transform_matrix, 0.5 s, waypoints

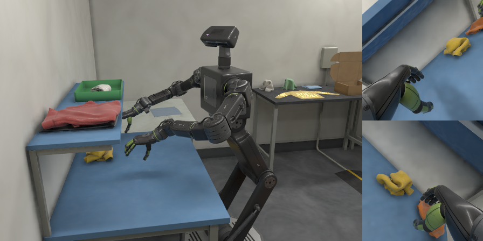R 533 -346 923, 37 4 -93, 92 12 38, 55, tips 15 12 125, 21 82 125, 4 83 125, -13 82 122, -27 81 111. L 518 99 945, 32 -13 -94, -87 34 -35, 67, tips 15 -6 124, 21 -88 125, 4 -88 125, -12 -89 122, -27 -89 109. Base. Camera 742 1478 1574, -29 -90 -31, -95 31 -1
right matrix: -0.123 0.919 0.375 0.533 0.992 0.117 0.040 -0.346 -0.008 0.377 -0.926 0.923; gripper: 0.055; thumb: 0.015 0.012 0.125; index: 0.021 0.082 0.125; middle: 0.004 0.083 0.125; ring: -0.013 0.082 0.122; little: -0.027 0.081 0.111
left matrix: -0.367 -0.872 0.324 0.518 -0.930 0.344 -0.128 0.099 0.000 -0.349 -0.937 0.945; gripper: 0.067; thumb: 0.015 -0.006 0.124; index: 0.021 -0.088 0.125; middle: 0.004 -0.088 0.125; ring: -0.012 -0.089 0.122; little: -0.027 -0.089 0.109
base: 0.000 0.000 0.000

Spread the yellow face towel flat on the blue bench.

right matrix: -0.004 0.917 0.399 0.621 1.000 0.006 -0.005 -0.320 -0.007 0.399 -0.917 0.902; gripper: 0.041; thumb: 0.015 0.019 0.125; index: 0.021 0.072 0.125; middle: 0.004 0.074 0.125; ring: -0.013 0.074 0.122; little: -0.027 0.076 0.109
left matrix: -0.367 -0.871 0.325 0.517 -0.930 0.344 -0.129 0.099 0.001 -0.350 -0.937 0.946; gripper: 0.068; thumb: 0.015 -0.005 0.124; ring: -0.013 -0.089 0.122; little: -0.028 -0.091 0.108
